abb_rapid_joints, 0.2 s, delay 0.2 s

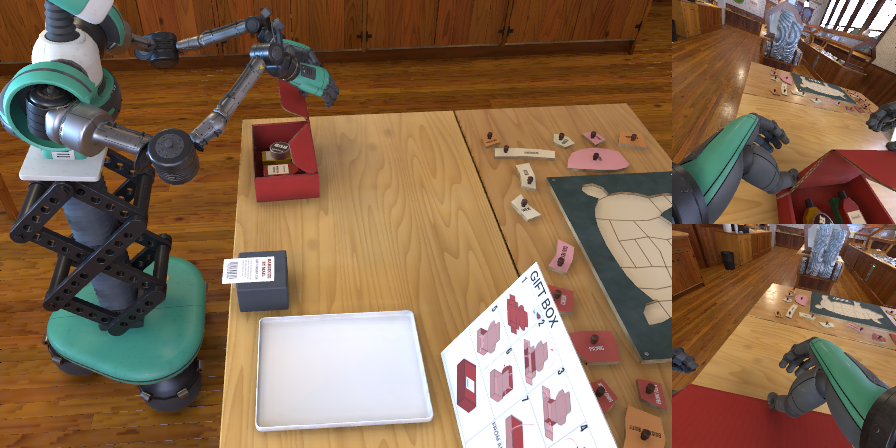R joints 83 30 -61 88 55 -70 70, 634 -28 1057, 7 47 -88, 99 -14 0, 42, tips 18 19 125, 21 75 126, 4 75 125, -13 76 121, -27 78 110. L joints 42 41 -22 94 72 -53 44, 619 164 998, 10 -81 -58, -99 -13 0, 41, tips 15 -19 124, 21 -75 126, 4 -75 125, -13 -76 122, -27 -78 109. Torso joints 246. Base. Camera 518 -1469 1892, 8 74 -66, 99 -12 -1
T_ROB_R: MoveAbsJ [82.7,30.3,-61.3,88.4,55.1,-70.0,69.9], vmax, fine, tool0;
T_ROB_R: g_MoveTo 41.7;
T_ROB_R: Set_thumb [17.9,18.6,124.7];
T_ROB_R: Set_index [20.7,75.2,125.5];
T_ROB_R: Set_middle [3.9,75.3,125.3];
T_ROB_R: Set_ring [-13.0,75.9,121.3];
T_ROB_R: Set_little [-27.3,77.9,109.5];
T_ROB_L: MoveAbsJ [41.7,41.4,-21.9,94.2,72.4,-52.8,44.3], vmax, fine, tool0;
T_ROB_L: g_MoveTo 40.9;
T_ROB_L: Set_thumb [14.9,-19.3,124.2];
T_ROB_L: Set_index [21.2,-74.9,125.8];
T_ROB_L: Set_middle [4.0,-75.5,125.0];
T_ROB_L: Set_ring [-12.9,-75.7,121.8];
T_ROB_L: Set_little [-27.2,-77.9,109.1];
Set_torso [246.0];
Set_base [0.0,0.0,0.0];

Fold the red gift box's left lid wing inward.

T_ROB_R: MoveAbsJ [82.2,30.1,-61.9,88.3,54.4,-69.5,70.1], vmax, fine, tool0;
T_ROB_R: g_MoveTo 42.7;
T_ROB_R: Set_thumb [12.9,17.6,123.7];
T_ROB_R: Set_index [20.5,75.4,125.5];
T_ROB_R: Set_middle [3.9,75.4,125.4];
T_ROB_R: Set_ring [-13.0,75.7,121.2];
T_ROB_R: Set_little [-27.3,77.8,109.5];
T_ROB_L: MoveAbsJ [39.9,40.1,-24.3,101.3,64.5,-51.9,53.2], vmax, fine, tool0;
T_ROB_L: g_MoveTo 42.7;
T_ROB_L: Set_thumb [15.5,-17.2,124.8];
T_ROB_L: Set_index [21.0,-74.3,125.3];
T_ROB_L: Set_middle [3.9,-75.5,124.9];
T_ROB_L: Set_ring [-12.9,-75.5,121.7];
T_ROB_L: Set_little [-27.5,-78.4,109.0];
Set_base [0.1,0.1,0.0];
